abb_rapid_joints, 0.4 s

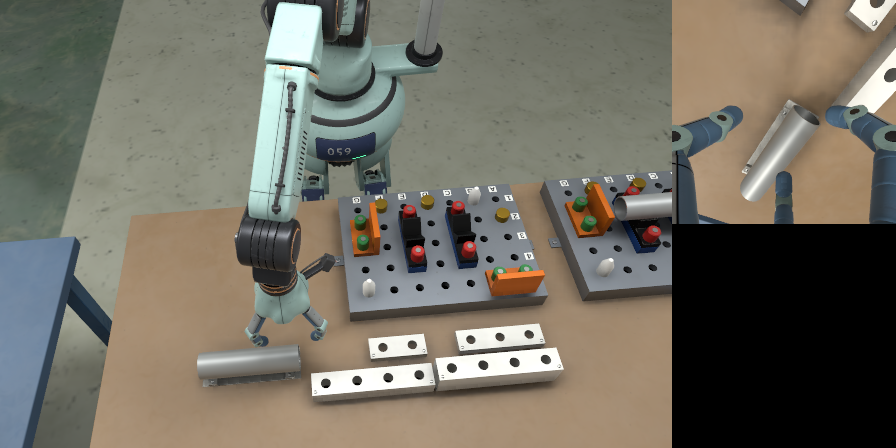R joints 15 41 78 3 54 -17, 563 -155 104, 0 0 -100, 100 0 0, 85, tips 0 -51 147, 44 25 146, -44 25 146. Torso joints 282. Base. Camera 982 -89 961, -59 4 -81, 10 99 -3
MoveAbsJ [15.1,41.2,77.7,2.5,53.9,-16.5], vmax, fine, tool0;
g_MoveTo 85.4;
Set_thumb [0.0,-50.7,146.6];
Set_index [44.1,25.3,146.1];
Set_middle [-43.8,25.2,146.2];
Set_torso [282.1];
Set_base [0.0,0.0,0.0];

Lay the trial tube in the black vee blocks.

MoveAbsJ [20.1,52.1,59.6,2.8,60.8,-21.3], vmax, fine, tool0;
g_MoveTo 85.5;
Set_thumb [0.0,-50.9,146.7];
Set_index [44.3,25.6,146.1];
Set_middle [-44.1,25.5,146.2];
Set_base [0.1,0.2,0.0];
